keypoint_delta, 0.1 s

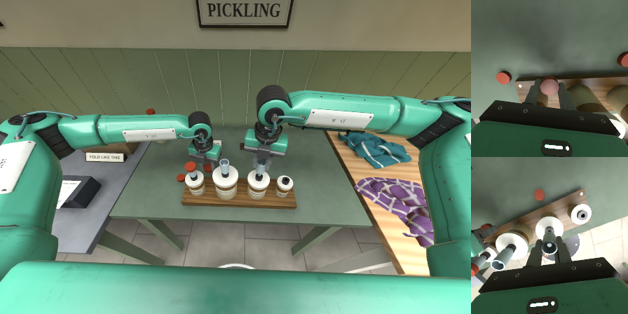R 83 393 319, 0 100 0, 97 0 -26, 28. L -111 508 396, 0 100 0, 97 0 -26, 36. Base. Camera 589, 0 74 67, 100 0 0

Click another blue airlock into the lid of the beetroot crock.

R500508500505500499494500502 L500500500494500502506500498 B500500500
